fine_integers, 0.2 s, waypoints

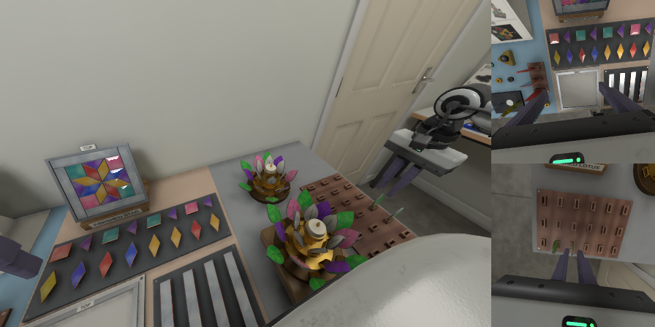R 242 -557 101, 0 0 -100, 100 -8 0, 20. L 350 270 219, 0 0 -100, 0 -100 0, 128. Base. Camera 145 -37 479, 67 -33 -66, -44 -90 0
24200,-55683,10097,-23053,-21300,-15,2019,34956,26966,21907,31406,16,-3,12800,0,0,0

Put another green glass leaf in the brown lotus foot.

23767,-56046,7699,-22727,-21676,-43,2019,35016,26955,21887,31411,21,0,12800,-5,8,2
